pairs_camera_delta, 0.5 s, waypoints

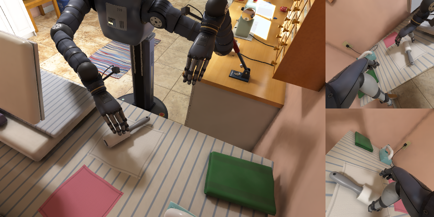R -174 57 791, 12 80 59, 64 39 -66, 94, tips 15 -8 124, 21 100 126, 4 102 125, -12 102 122, -28 101 104. L 110 -138 743, -4 68 73, 44 -64 63, 96, tips 15 12 123, 21 -106 124, 4 -106 125, -13 -107 122, -28 -104 102. Camera 723, 4 -68 -73

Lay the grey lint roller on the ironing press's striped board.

R: position x=-3 y=+39 z=+42 grip=-31 thumb thumb_x=+0 thumb_y=+24 thumb_z=+0 index index_x=+0 index_y=-16 index_z=+0 middle middle_x=+0 middle_y=-13 middle_z=+0 ring ring_x=+0 ring_y=-11 ring_z=+0 little little_x=+1 little_y=-9 little_z=+4 | L: position x=+0 y=+0 z=+0
